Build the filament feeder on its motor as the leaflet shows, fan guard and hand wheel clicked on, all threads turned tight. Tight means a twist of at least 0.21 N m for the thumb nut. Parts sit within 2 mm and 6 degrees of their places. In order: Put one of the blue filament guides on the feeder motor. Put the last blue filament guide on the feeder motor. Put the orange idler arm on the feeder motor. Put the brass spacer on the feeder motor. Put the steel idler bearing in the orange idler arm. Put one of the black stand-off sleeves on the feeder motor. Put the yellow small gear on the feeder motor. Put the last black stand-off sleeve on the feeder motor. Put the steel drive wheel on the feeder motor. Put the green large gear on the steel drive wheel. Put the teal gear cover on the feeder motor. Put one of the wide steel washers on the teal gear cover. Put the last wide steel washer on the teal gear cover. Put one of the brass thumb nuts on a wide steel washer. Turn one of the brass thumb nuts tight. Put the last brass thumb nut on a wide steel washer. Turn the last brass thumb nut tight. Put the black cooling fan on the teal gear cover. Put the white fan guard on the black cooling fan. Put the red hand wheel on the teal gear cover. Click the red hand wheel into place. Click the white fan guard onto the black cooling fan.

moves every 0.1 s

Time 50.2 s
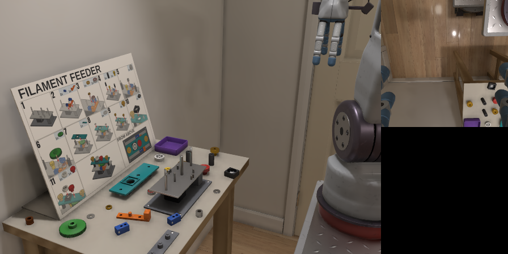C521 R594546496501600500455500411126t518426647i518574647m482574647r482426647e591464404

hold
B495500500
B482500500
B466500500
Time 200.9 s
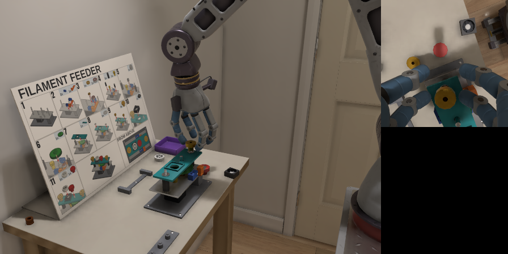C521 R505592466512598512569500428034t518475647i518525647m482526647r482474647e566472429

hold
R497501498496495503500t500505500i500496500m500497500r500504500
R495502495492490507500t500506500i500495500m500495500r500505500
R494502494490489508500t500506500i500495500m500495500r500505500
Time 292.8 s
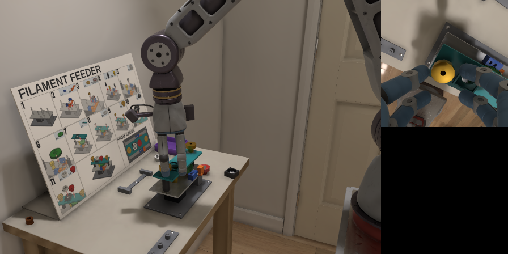C521 R492593435505600501493500600035t518475647i518526647m482525646r482475647e562473420

hold
Rt500503500i500497500m500497500r500504500
Rt500507500i500493500m500494500r500507500
Rt500510500i500490500m500491500r500510500
Ri500489500m500489500r500507500
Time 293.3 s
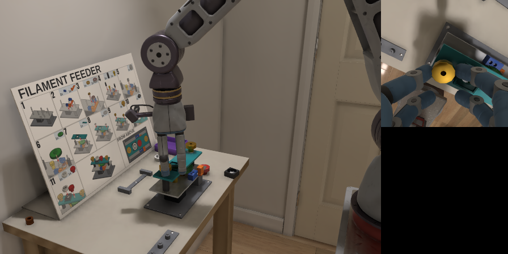C521 R491593434505600500493500600023t518480647i518519647m482519646r482482647e562473420

Rt500511496i500485494m500485495r500516494
Rt500529483i500461475m500464477r500537476
Rt500543468i500446451m500452455r500549454
R500500500t500544466i500446448m500458459r500542458
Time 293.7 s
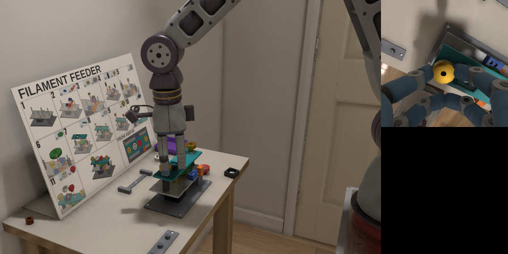C521 R492593434505600500494500600019t518482646i518517645m482505640r482496639e561473420

Rt501546465i500444447m500457460r500543459
Rr500543460
Rt500545466
Rt499545467
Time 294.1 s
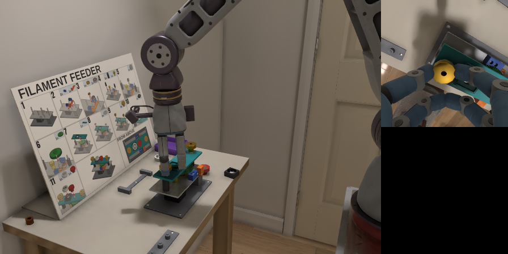C521 R492593434505600501493500600018t519483645i518517645m482505640r482496640e561473420

hold
hold
hold
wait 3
R500499499500510500500
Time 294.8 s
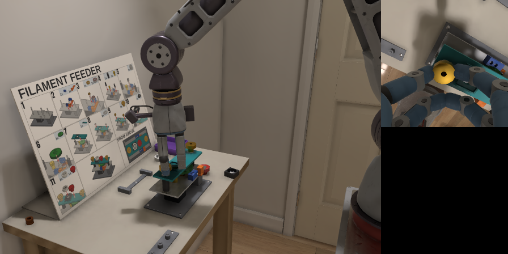C521 R491593434505600501494500600019t518483645i518517645m482505640r482497640e561473420

R500499497500519500500
R499499496500524500500
R499499497500523500500
R500499498500516500500
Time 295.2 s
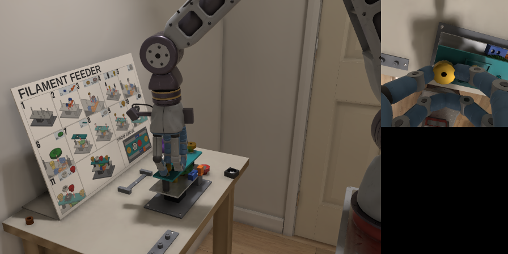C521 R491593433506600499522499597018t517483645i518517645m482505640r482497640e561473420

R500499499
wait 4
R500498500
hold
hold
R500498500500502501500
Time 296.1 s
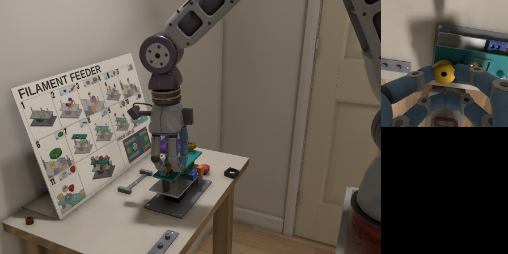C521 R491593433506600499528499596018t517483645i518517645m482505640r482497640e561473420

R500498499500505501500
R499498498500513500500
R499498497500522500500
R498498496500527501500
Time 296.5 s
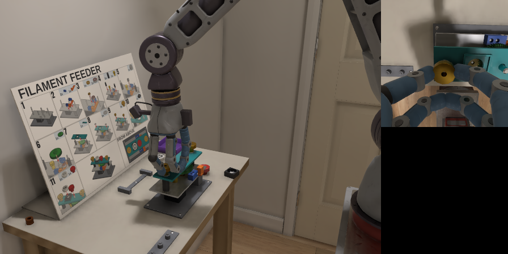C521 R491593432505600498544499590018t517483645i518517645m482505640r482497640e561473420

R498498496500528501500
R497498497500528500500
R497498497500527500500
R498498498500517500500
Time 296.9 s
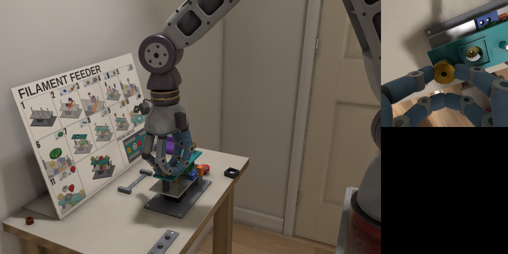C521 R490593431504600496575499566018t517483645i518517645m482505640r482497640e561473420

R500498499500507501500t502545468i499444446
R500498500
hold
hold
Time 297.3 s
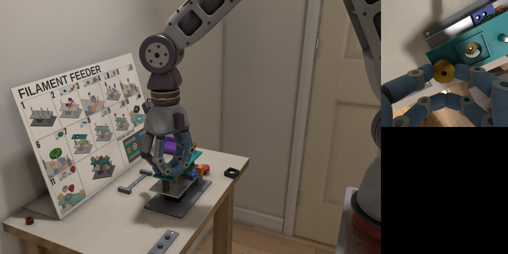C521 R490593430503600496579500561018t520483645i518517645m482505640r482497640e561473420

R499498500500501500500
R499498500500504500500t498545468i499444446
R498498499500513500500
R497498499500522501500
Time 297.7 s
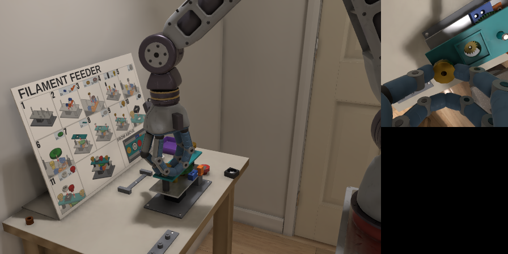C521 R490593430503600495584500554018t518483645i518517645m482505640r482497640e561473420

R496498498501527500500
R496498498501528500500
R496498499500528500500
R496498499500526501500
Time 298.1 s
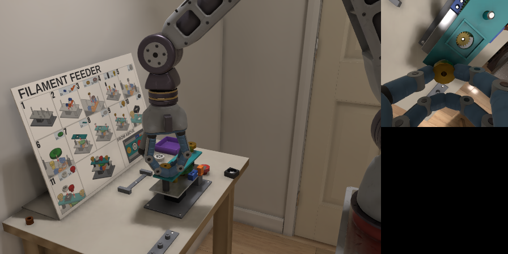C521 R488593430501600495598500518018t517483645i518517645m482505640r482497640e561473420

R498498500500517500500
R499498500
hold
hold
hold
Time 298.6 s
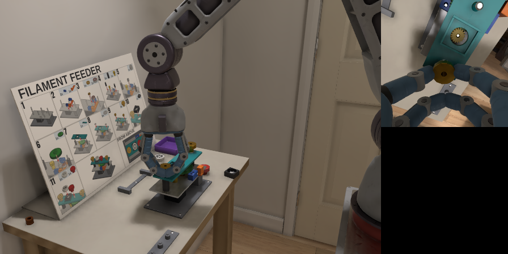C521 R487593430501600494600500503018t517483645i518517645m482505640r482497640e561474420

hold
R500497500
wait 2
Rt501536478i499451463m500464472r500535471
Rt500514495i500480492m500486493r500514493
Rt500499500i500500501m500499500r500501500
Rm500500499r500500499
